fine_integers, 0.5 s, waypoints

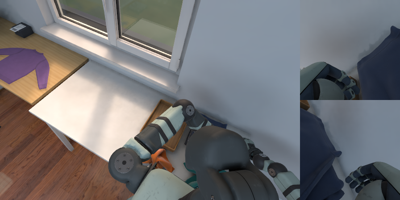R 587 -194 116, 21 0 -98, 89 41 19, 45, tips 12 11 105, 18 68 106, 3 68 105, -11 69 102. L 543 38 118, 20 7 -98, -91 -36 -21, 0, tips 12 -47 97, 18 -41 102, 3 -46 103, -10 -53 102. Base. Camera -44 87 1028, 53 29 -80, 55 -83 7
58683,-19419,11577,16092,24790,1720,4515,1208,1052,10451,1785,6817,10550,336,6838,10546,-1068,6871,10234,54285,3764,11780,-24536,16700,-1904,0,1174,-4676,9701,1774,-4128,10154,319,-4576,10250,-1036,-5347,10222,0,0,0

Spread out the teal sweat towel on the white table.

57093,-18382,10651,19799,22938,1474,4851,1266,859,10452,1784,6941,10550,336,6936,10546,-1069,7012,10234,50109,2682,10917,-26592,14765,-649,1524,1293,-2509,10488,1783,-5358,10525,324,-5397,10535,-1038,-5418,10222,0,-8,0
